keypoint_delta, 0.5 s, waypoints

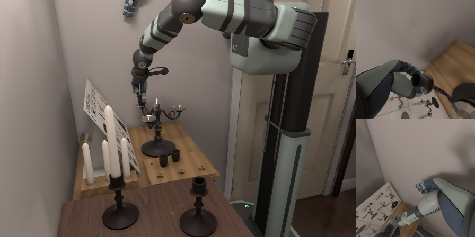R -196 -24 1071, -25 89 -39, -36 28 89, 81, tips 13 -10 103, 18 89 104, 3 90 105, -11 90 102. L -150 314 990, 1 100 0, 39 0 -92, 31, tips 13 -17 105, 20 -61 105, 6 -62 106, -8 -34 49. Base. Camera 515, 0 38 93, 100 1 0

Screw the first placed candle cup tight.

R500500501500500500500501500 L499500499526500547472500456t500497500i499502500m500504500r500500507 B500500500
